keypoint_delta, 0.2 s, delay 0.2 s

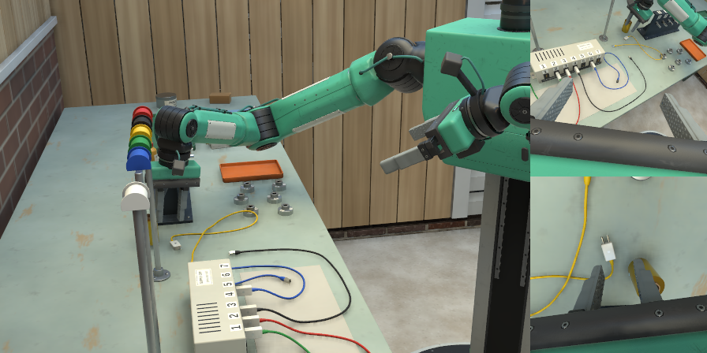R -228 621 1382, -13 99 -4, -91 -14 -39, 37. L 206 351 1010, -69 52 51, 52 -14 84, 110. Camera 700, -1 36 93, 100 3 0

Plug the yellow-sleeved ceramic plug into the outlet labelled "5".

R494530493524493528524509525 L500500500500500500500500500
